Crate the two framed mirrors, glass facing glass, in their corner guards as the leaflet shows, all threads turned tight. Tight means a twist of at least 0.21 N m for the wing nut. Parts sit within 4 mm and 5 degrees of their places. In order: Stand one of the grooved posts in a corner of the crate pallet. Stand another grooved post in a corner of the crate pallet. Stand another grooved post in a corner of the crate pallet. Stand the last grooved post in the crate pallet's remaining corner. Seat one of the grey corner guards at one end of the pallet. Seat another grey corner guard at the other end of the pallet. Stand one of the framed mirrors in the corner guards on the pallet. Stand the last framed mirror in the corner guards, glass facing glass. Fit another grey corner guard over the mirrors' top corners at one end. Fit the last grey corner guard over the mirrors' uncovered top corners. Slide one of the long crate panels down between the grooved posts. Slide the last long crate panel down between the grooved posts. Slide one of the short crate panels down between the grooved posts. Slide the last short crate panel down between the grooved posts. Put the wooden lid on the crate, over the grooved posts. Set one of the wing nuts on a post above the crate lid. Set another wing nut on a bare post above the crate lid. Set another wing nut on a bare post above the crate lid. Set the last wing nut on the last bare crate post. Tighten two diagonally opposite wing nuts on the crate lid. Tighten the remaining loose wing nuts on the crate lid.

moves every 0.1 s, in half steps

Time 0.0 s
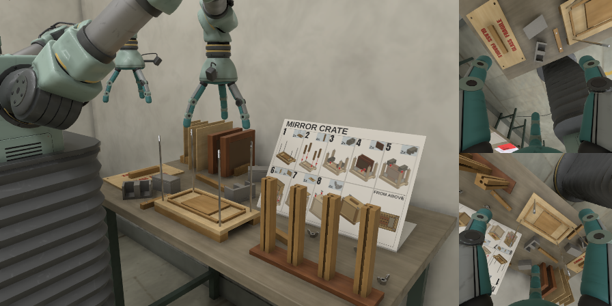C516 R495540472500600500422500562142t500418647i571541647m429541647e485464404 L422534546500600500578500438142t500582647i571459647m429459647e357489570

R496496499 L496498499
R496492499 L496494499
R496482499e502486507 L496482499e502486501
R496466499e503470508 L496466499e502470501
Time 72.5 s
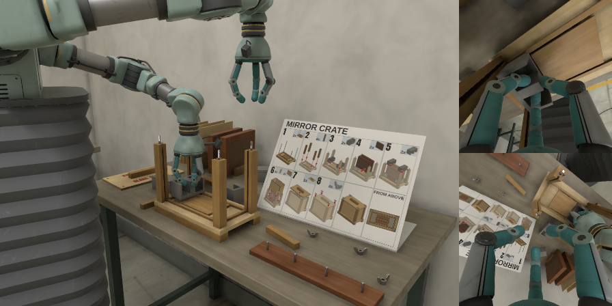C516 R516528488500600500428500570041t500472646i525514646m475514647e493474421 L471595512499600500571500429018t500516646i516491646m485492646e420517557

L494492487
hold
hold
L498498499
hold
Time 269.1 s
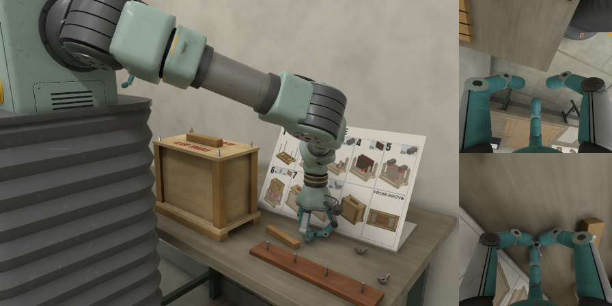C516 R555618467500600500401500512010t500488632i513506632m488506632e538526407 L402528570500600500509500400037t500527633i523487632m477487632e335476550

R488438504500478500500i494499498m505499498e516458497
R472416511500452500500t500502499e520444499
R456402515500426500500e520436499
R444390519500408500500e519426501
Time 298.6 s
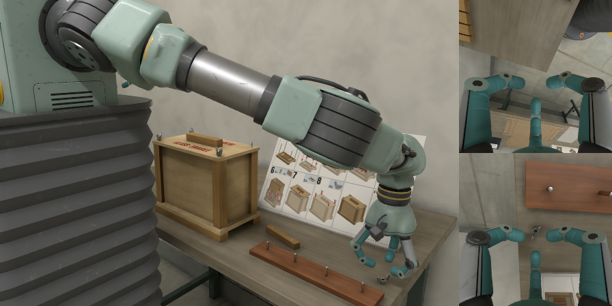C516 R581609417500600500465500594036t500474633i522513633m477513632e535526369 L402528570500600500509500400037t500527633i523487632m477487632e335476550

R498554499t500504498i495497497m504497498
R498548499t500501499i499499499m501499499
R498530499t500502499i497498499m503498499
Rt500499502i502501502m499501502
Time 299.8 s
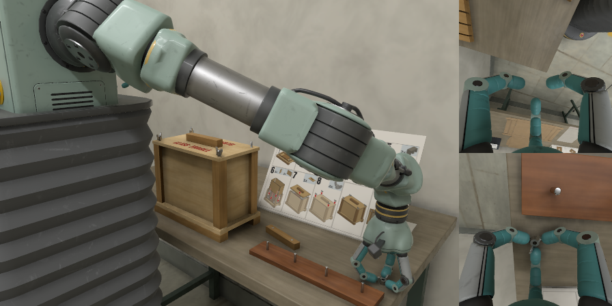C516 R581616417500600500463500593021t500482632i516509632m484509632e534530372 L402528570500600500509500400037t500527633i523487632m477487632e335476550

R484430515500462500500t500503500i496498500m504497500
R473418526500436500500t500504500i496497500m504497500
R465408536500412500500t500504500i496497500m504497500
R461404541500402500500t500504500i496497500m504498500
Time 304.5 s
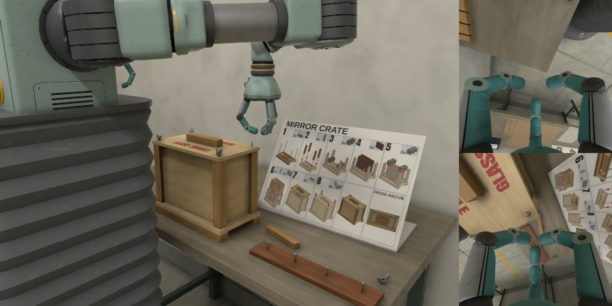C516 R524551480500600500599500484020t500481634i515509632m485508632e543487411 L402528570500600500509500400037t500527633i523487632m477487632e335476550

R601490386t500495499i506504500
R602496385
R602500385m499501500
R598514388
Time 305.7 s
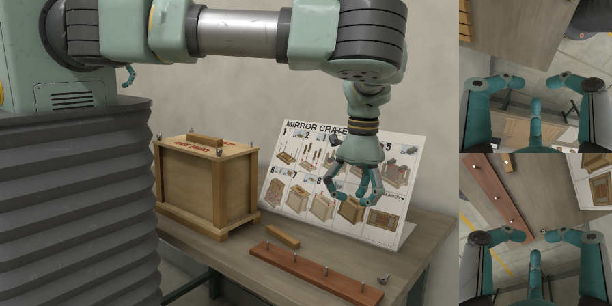C516 R569580430499600500599501484033t500475633i521512632m479512633e541498369 L402528570500600500509500400037t500527633i523487632m477487632e335476550

R552622436
R550614442
R545600449
R534576462
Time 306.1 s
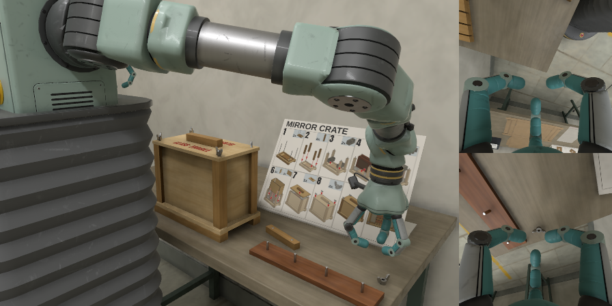C516 R579601419499600500599501484033t500475633i521512632m479512633e541508371 L402528570500600500509500400037t500527633i523487632m477487632e335477550

R523550474
R510524485
hold
hold
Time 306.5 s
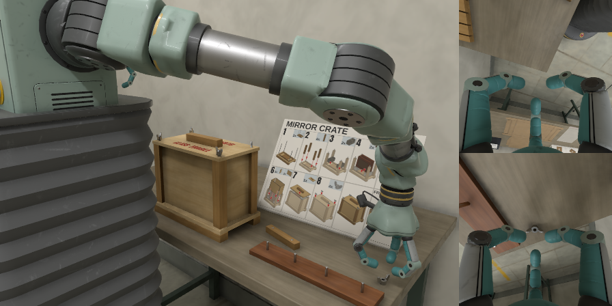C516 R582608416499600500599501484033t500475633i521512632m479512633e540512372 L402528570500600500509500400037t500527633i523487632m477487632e335476550

hold
hold
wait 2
R497496501
hold
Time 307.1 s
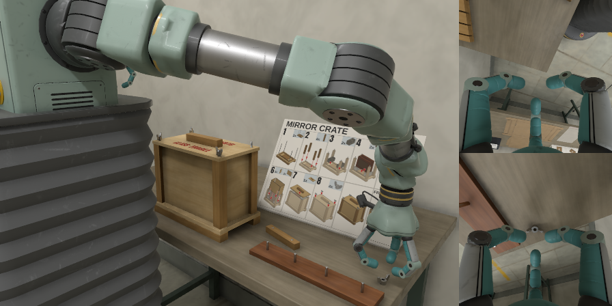C516 R582608416500600500599500484033t500475633i521512632m479512633e540512372 L402528570500600500509500400037t500527633i523487632m477487632e335476550

R497496501
hold
hold
R498520499
R498542499500502500500
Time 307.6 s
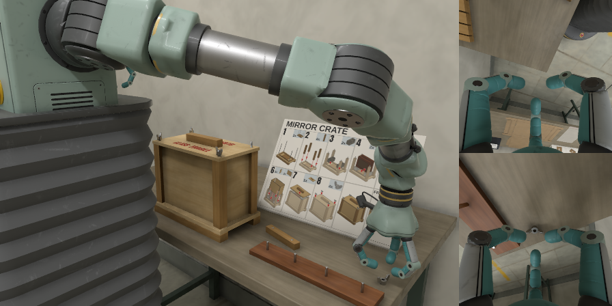C516 R582610416500600500599501484033t500475633i521512632m479512633e540512373 L402528570500600500509500400037t500527633i523487632m477487632e335476550

R496554499
R498548499
R498530499
hold
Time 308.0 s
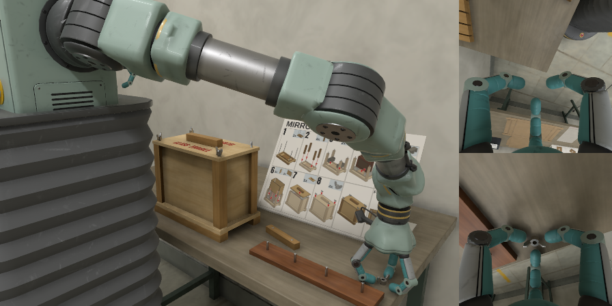C516 R582618416499600500599501483033t500475633i521512632m479512633e540518377 L402528570500600500509500400037t500527633i523487632m477487632e335476550

hold
hold
Rt500506500i496497500m504497500
hold
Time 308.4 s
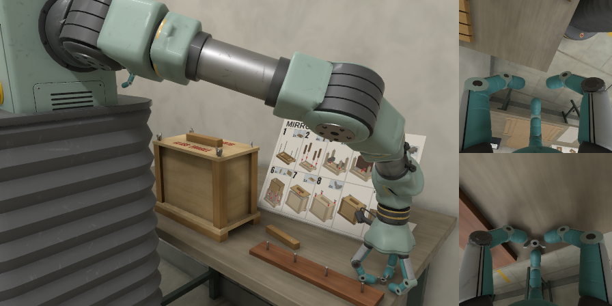C516 R582618416500600500599501483028t500478633i520511632m481511632e540518377 L402528570500600500509500400037t500527633i523487632m477487632e335476550

R498500499m504497500
Rt500503500i496498500m504498500
Rt500503500i496498500m504498500
Rt500503500i496498500m504498500
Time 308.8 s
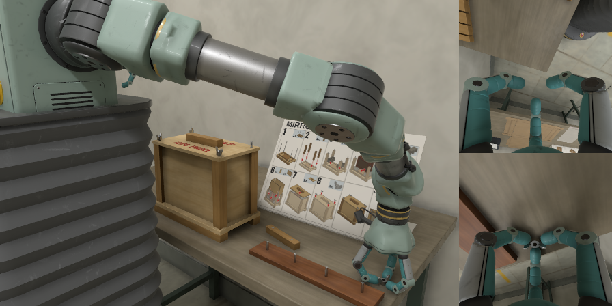C516 R582618417500600500599501483018t500483632i515509632m485508632e540518377 L402528570500600500509500400037t500527633i523487632m477487632e335476550

Rt500504500i496498500m504498500
Rt500504500i496498500m504498500
Rt500504500i496498500m500500501
Rt500500499i499499499m502499499
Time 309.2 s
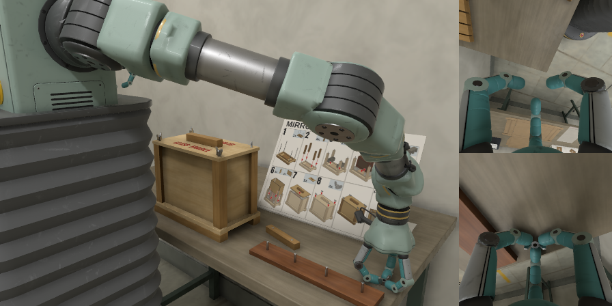C516 R582618417500600500599501483012t500486633i512507633m487508633e540518377 L402528570500600500509500400037t500527633i523487632m477487632e335476550

Rt500501498i497498497m504497497
hold
Rt500503499i496498498m505497498
Rt500503499m505497498
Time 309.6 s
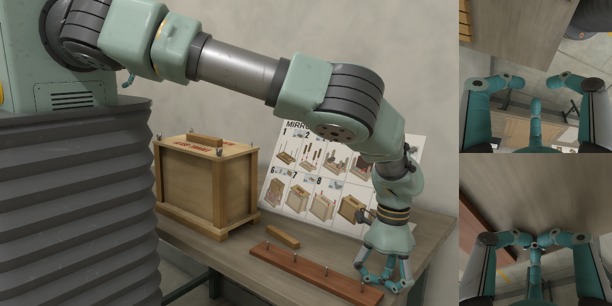C516 R582618416499600500599501483011t500486632i511505631m488507632e540518377 L402528570500600500509500400037t500527633i523487632m477487632e335476550

hold
hold
hold
R498494499
R497474501500498500500
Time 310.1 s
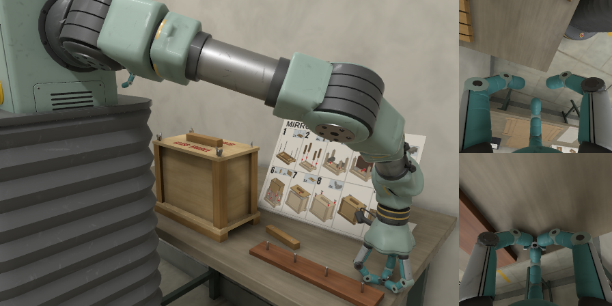C516 R582618416499600500599501483010t500486632i511505631m488507632e540518377 L402528570500600500509500400037t500527633i523487632m477487632e335476550

R492448505500496500500
R476414523500486500500
R459390540500476500500
R447372555500468500500
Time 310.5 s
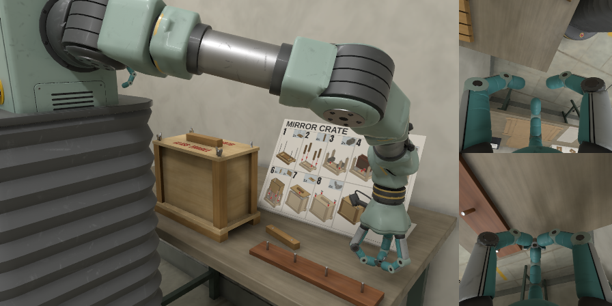C516 R578606420500600500600500490010t500486632i511505632m488507632e541510372 L402528570500600500509500400037t500527633i523487632m477487632e335476550

R443366560500464500500
R442364563500462500500
R440364563500462500500
R440364563499462502500
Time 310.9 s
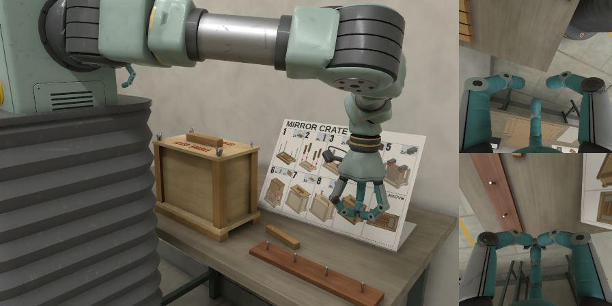C516 R568583431500600501599500513010t500486632i511505632m488507632e542499370 L402528570500600500509500400037t500527633i523487632m477487632e335476550

R440364563499464502500
R433372571499462502500
R425386580499460502500
R411414594499458502500
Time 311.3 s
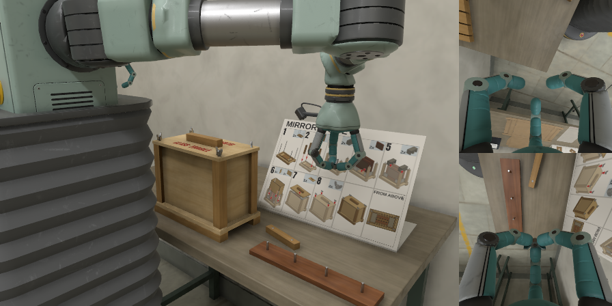C516 R557560444500600500593500536010t500486632i511505632m488507632e543490375 L402528570500600500509500400037t500527633i523487632m477487632e335476550

R403440604499460502500
R395468612500460500500
R392486615500462500500
R392494615500462500500i498501499m504496497
